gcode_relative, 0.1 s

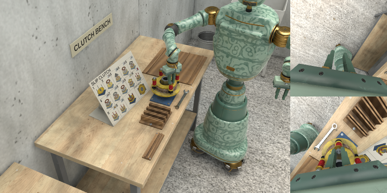R 559 -200 159, 0 0 -100, 93 -36 0, 16. L 371 390 216, 0 0 -100, 42 -91 0, 27. Base. Camera 1834 631 1273, -60 -49 -63, -63 78 -1

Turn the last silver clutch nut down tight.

T1 G91 G1 X0.0 Y0.0 Z0.0 A0.0 B-0.2 C-10.1 S0.0
